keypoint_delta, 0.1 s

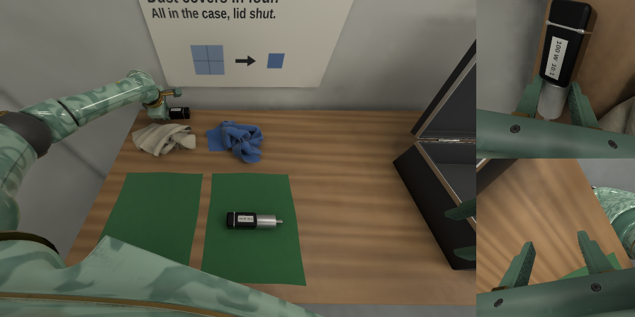R 378 320 75, 0 100 0, -39 0 -92, 58. L -291 488 580, -3 88 47, 4 48 -88, 35. Base. Head 17 54. Camera 513, 0 81 58, 100 0 0

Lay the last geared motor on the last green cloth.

R500500500 L499491499500495509500504492 B500500500
